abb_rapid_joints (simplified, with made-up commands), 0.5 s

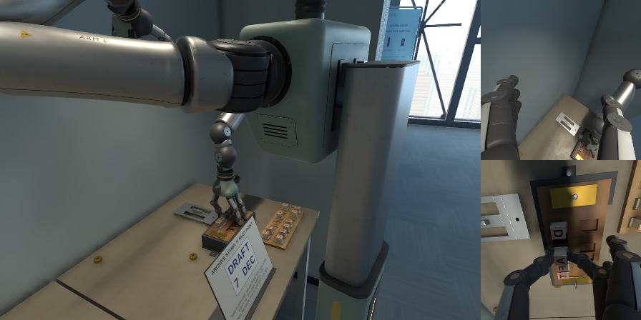R joints 80 13 -121 108 -55 -20 -11, 360 -16 864, 0 9 -100, -98 -19 -2, 15, tips 0 -18 144, 23 78 145, 0 15 146, -23 78 145. L joints 100 69 -49 137 -66 4 -141, 491 137 1457, 67 -60 -43, -67 -74 -1, 126, tips 0 76 145, 23 -74 147, 0 -74 147, -23 -74 147. Torso joints 873. Base. Camera -237 598 1423, 59 -71 -37, -77 -63 -3
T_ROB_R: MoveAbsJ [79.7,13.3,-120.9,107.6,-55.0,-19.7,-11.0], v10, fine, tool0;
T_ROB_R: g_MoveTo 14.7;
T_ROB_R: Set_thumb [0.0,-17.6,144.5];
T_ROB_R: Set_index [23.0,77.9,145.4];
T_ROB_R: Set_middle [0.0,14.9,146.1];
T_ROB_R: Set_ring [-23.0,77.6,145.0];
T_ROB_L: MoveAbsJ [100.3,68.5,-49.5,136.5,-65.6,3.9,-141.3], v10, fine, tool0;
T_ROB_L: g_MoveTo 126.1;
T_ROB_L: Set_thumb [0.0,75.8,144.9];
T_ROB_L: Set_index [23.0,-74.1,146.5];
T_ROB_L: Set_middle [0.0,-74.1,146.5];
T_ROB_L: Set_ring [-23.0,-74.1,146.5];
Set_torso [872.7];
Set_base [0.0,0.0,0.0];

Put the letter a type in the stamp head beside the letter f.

T_ROB_R: MoveAbsJ [79.1,13.2,-121.1,106.5,-54.4,-19.2,-12.0], v10, fine, tool0;
T_ROB_R: g_MoveTo 0.0;
T_ROB_R: Set_thumb [0.0,-7.1,140.8];
T_ROB_R: Set_index [23.0,77.8,145.4];
T_ROB_R: Set_middle [0.0,0.9,141.1];
T_ROB_R: Set_ring [-23.0,77.2,145.2];
T_ROB_L: MoveAbsJ [100.3,68.5,-49.5,136.4,-65.5,3.9,-141.5], v10, fine, tool0;
